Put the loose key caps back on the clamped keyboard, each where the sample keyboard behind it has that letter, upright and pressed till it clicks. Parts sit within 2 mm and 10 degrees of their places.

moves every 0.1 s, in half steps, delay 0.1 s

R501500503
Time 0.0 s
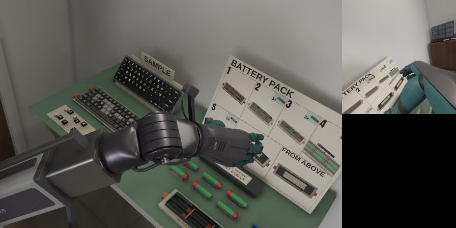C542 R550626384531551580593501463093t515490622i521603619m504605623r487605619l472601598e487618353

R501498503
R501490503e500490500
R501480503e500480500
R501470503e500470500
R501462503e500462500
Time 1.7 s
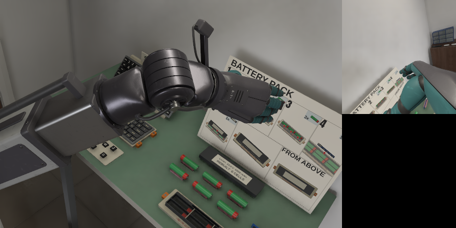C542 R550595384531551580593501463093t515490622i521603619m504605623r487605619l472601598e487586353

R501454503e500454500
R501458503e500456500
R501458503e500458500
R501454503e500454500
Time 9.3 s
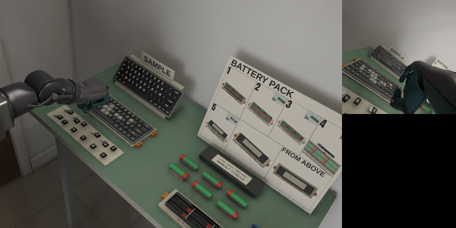C542 R462675444517596521565473571005t517531604i518564605m507537586r491531578l482532570e422632392

R471578475472502526500
R486566486476500521500
R497550497482500515500
R502524501491500507500
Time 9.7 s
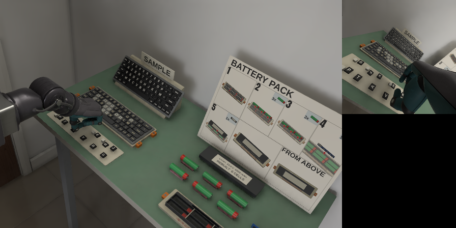C542 R456691439501600501568499573005t517531604i518564605m507537586r491531578l482532570e423638395

hold
hold
R502500501
R499510497
R492530493
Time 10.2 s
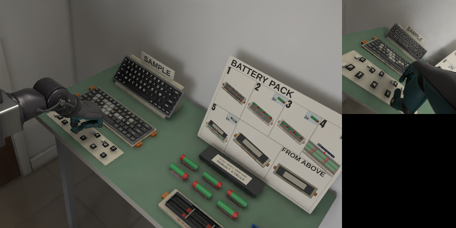C542 R456693439499600499568502573005t517531604i518564605m507537586r491531578l482532570e425639397

R488544492498500499500
R493542495
R498534499
R502524501
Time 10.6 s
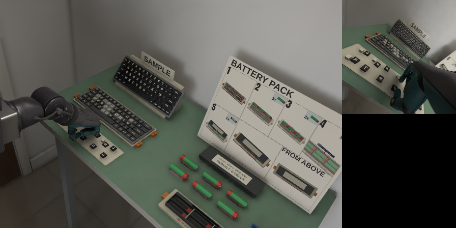C542 R454701438499600498568502573005t517531604i518564605m507537586r491531578l482532570e423645396

R502516501
hold
hold
Ri500499500
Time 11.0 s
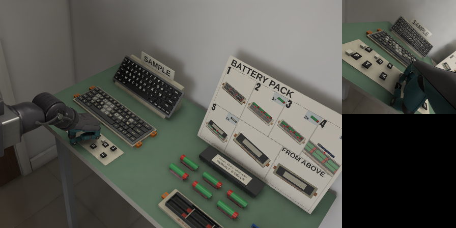C542 R454704438499600498568502573005t517531604i518564605m507537586r491531578l482532570e423648396

Rt500504500i500496500
Rt500505500
Ri501495499
Ri501495499
Rt500499499i500499499
